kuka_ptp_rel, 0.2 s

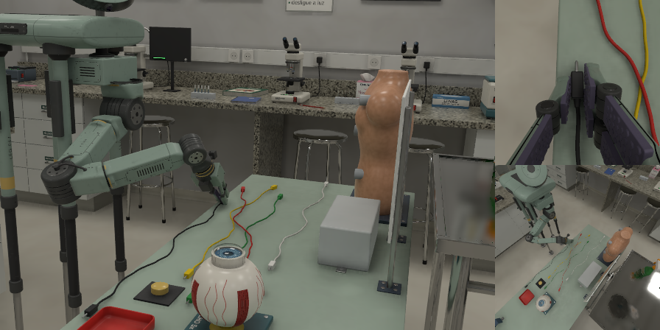R joints 94 66 -89 131 -78 76 -58, 572 1 776, 10 66 -74, 99 0 14, 12. Torso joints 597. Base. Camera 1152 -1490 1294, -31 92 -25, 95 32 3

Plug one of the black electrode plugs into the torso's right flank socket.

PTP_REL {A1 -1.03, A2 1.03, A3 2.14, A4 0.21, A5 1.56, A6 0.37, A7 1.35}
GRIP(0.1)
